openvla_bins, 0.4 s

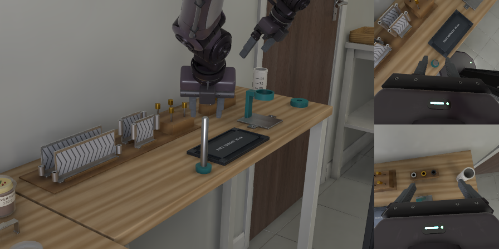R 205 -223 1544, -46 63 62, 64 -25 73, 110. L 42 -29 1130, 0 60 80, 100 3 -2, 45. Base. Camera 503, 2 -94 -34

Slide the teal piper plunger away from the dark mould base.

128 128 128 128 128 128 255 127 151 137 128 128 128 103 128 128 128
